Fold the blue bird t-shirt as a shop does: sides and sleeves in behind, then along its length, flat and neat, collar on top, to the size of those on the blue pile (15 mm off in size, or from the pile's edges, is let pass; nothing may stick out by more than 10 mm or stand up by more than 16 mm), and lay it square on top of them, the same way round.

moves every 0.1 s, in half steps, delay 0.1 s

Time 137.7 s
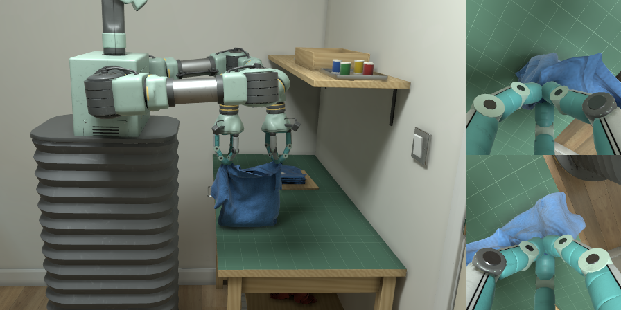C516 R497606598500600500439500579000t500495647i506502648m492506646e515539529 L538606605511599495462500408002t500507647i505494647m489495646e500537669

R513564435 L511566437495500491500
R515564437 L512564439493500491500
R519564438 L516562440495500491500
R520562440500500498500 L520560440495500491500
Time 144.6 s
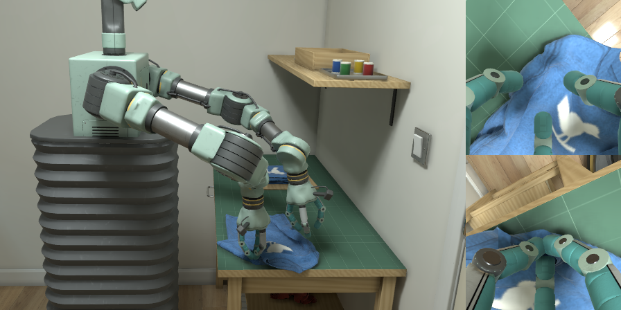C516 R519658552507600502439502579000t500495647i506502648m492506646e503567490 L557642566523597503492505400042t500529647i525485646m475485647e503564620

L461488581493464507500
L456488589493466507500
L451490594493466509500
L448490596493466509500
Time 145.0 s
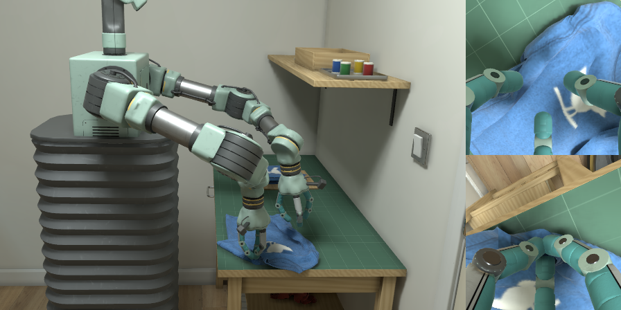C516 R519658552507600502439503579000t500495647i506502648m492506646e503567490 L550640581518598503512501401042t500529647i525485646m475485647e505563638

L448492598493464509500
L448492596493464509500
L449494594493464509500
L452496586493466509500
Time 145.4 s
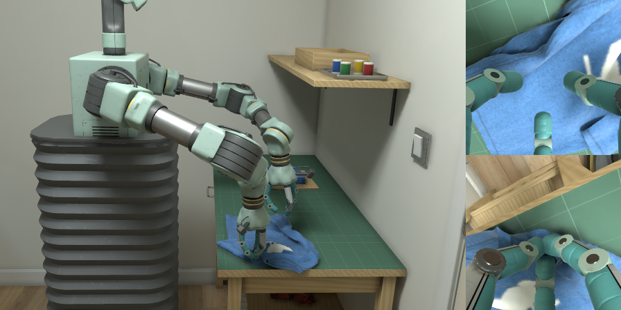C516 R519658552507600502439503579000t500495647i506502648m492506646e503567489 L541639597513599502533498406042t500529647i525485646m475485647e502563657

L453498580493466509500
L456498573495466507500
L456500569497466506500
L459500565499468504500
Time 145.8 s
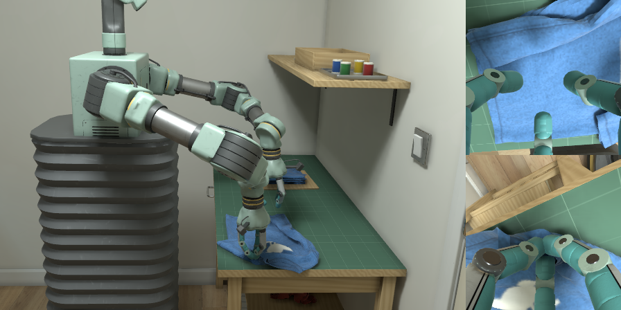C516 R519658552507600502439503579000t500495647i506502648m492506646e503567489 L532639611508600501554496416042t500529647i525485646m475485647e497564671

L457504563499468504500
L457504563499468504500
L457508563497466504500
L457508561497466504500
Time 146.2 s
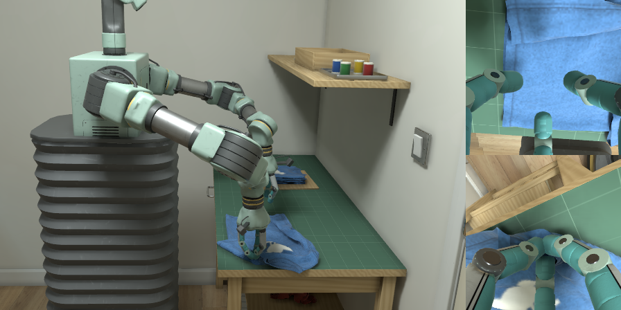C516 R519658552507600502439503579000t500495647i506502648m492506646e503567489 L526640621506600501568497426042t500529647i525485646m475485647e492565681

L457510561497468504500
L458512557499468504500
L458512555499470504500e460520545
L461512549499470504500
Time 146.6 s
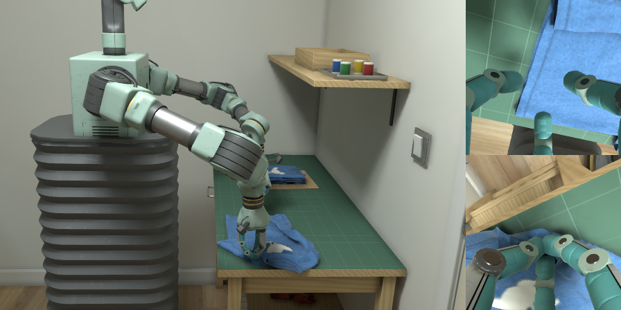C516 R519658552507600502439503579000t500495647i506502648m492506646e503567489 L519643631503600501581498441042t500529647i525485646m475485647e485567691

L463512545497474504500
L468512540497476504500
L471510534499480504500
L476508529500482502500
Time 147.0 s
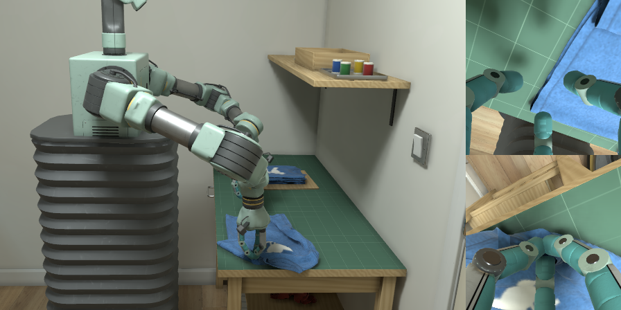C516 R519658552507600502439503579000t500495647i506502648m492506646e503567490 L514645638501600500589499454042t500529647i525485646m475485647e478570697

L479506521500486502500
L483506518500488500500
L488504513500492500500
L493502507500494500500
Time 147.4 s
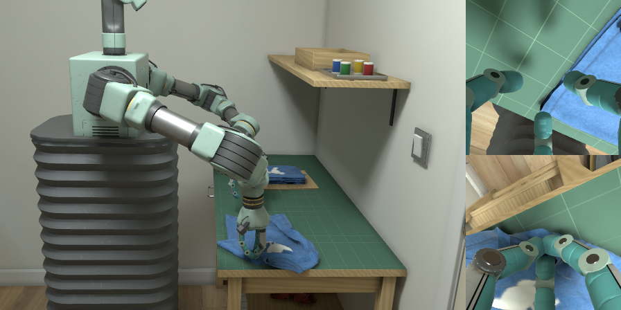C516 R519658552507600502439503579000t500495647i506502648m492506646e503567490 L511647642500600500592500461042t500529647i525485646m475485647e475571700

L495498503
hold
hold
hold
hold
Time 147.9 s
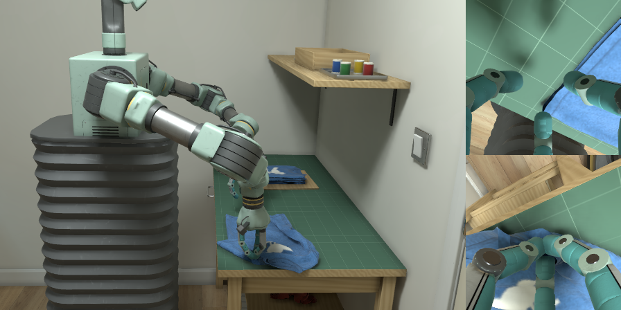C516 R519658552507600502439503579000t500495647i506502648m492506646e503567490 L511647642500600500592500462042t500529647i525485646m475485647e474571700

hold
L499498496
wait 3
L497502494
L498504488500502500500
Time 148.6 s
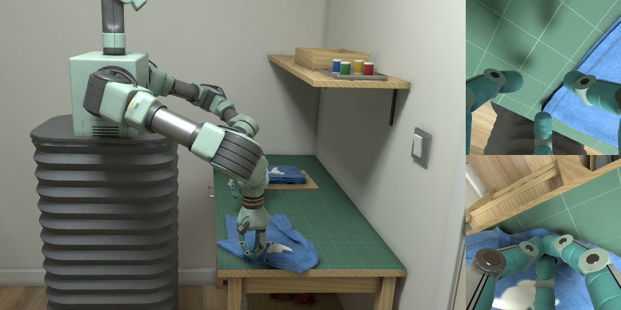C516 R519658552507600502439503579000t500495647i506502648m492506646e503567490 L511647642500600500592500462042t500529647i525485646m475485647e474571700

L497510479
L497512475
L498516471500502500500
L498518471
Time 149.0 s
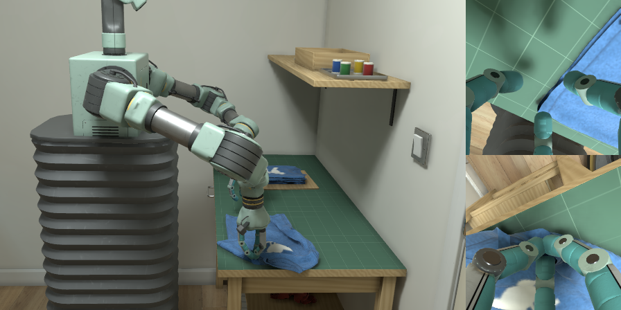C516 R519658552507600502439503579000t500495647i506502648m492506646e503567490 L510649639500600500592500461042t500529647i525485646m475485647e476573697

L500522474500502500500
L497522475500502500500
L499524480
L498524484500502500500
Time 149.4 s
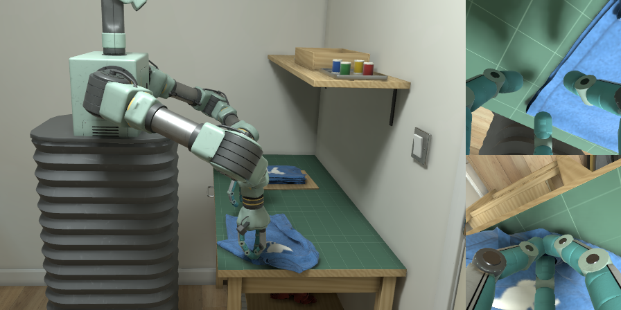C516 R519658552507600502439503579000t500495647i506502648m492506646e503567490 L511653634500600500591500460042t500529647i525485646m475485647e478576694

L498524486
L498526488
L499526492
L499524494
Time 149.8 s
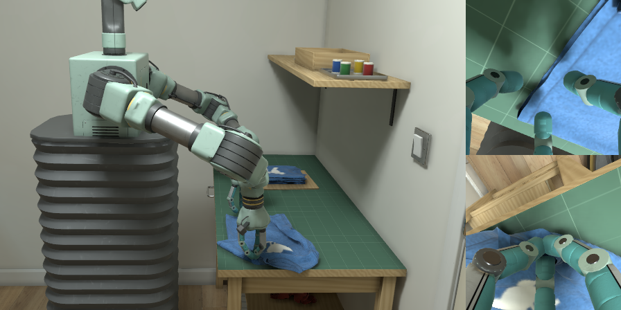C516 R519658552507600502439503579000t500495647i506502648m492506646e503567490 L511658632500600500591500459042t500529647i525485646m475485647e479579691

L499518496
L498514498
L498508498
hold
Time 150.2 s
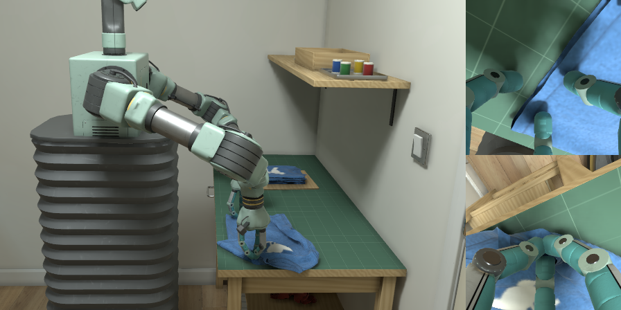C516 R519658552507600502439503579000t500495647i506502648m492506646e503567490 L511661631500600500591500459042t500529647i525485646m475485647e479581690

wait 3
L498500500
L498502500
L498504500
L498504500
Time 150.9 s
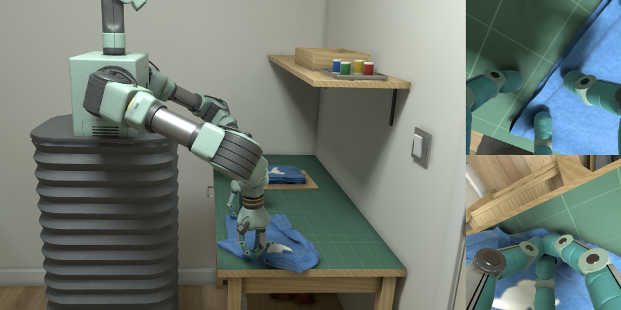C516 R519658552507600502439503579000t500495647i506502648m492506646e503567490 L511662631500600500591500459042t500529647i525485646m475485647e478582690

L498504500
L498504500
L498504502m500501500
hold
hold
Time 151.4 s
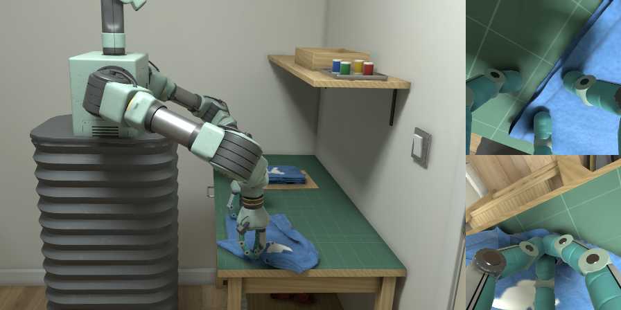C516 R519658552507600502439503579000t500495647i506502648m492506646e503567490 L511663631500600500591500459042t500529647i525485646m475485646e478582690

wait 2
Lt500495500i496502500m503503500
L496504499
Lt500495500i496502500m503502500
L496502499t500495500i496502500m503502500
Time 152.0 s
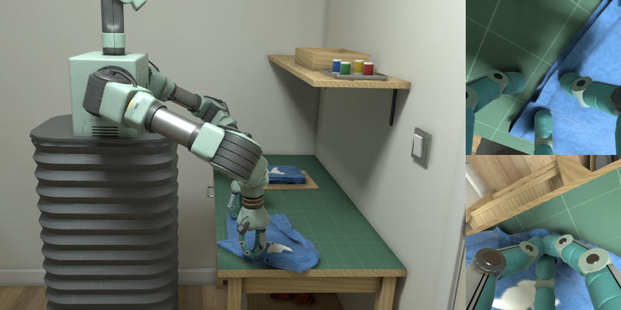C516 R519658552507600502439503579000t500495647i506502648m492506646e503567490 L511663631500600499591500459033t500524646i521487646m478487646e478582690

Lt500495500i496502500m503502501
L496504501t500495500i496502500
Lt500495500i496503500m503502500
Lt500495500i496503500m504502500
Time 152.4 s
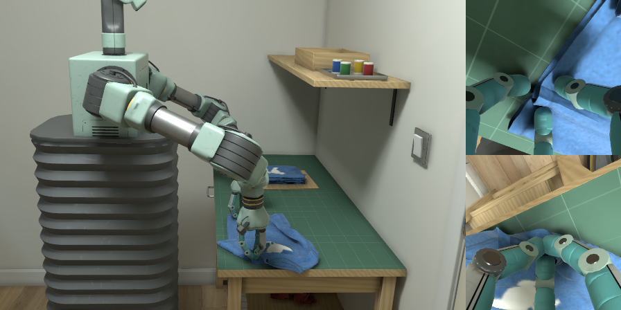C516 R519658552507600502439503579000t500495647i506502648m492506646e503567490 L511663631500600499591500459025t500519646i518489646m481489646e478582690

L498502502t500495500i496503500
Lt500496500i496502500m503502500
L496504501t500496500i496502500m503502500
L496504501t500496500i496502500m503502500
